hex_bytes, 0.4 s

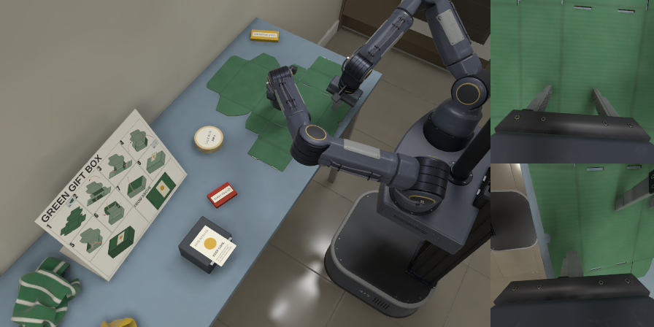R 326 1234 1014, -15 98 10, -82 -18 54, 0. L 147 1267 1029, 14 96 22, 83 0 -55, 78. Base. Camera 1284, 0 85 53, 100 0 0

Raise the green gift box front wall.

7F55347DA5F48097D6FF58018047FE80080080045D800800800
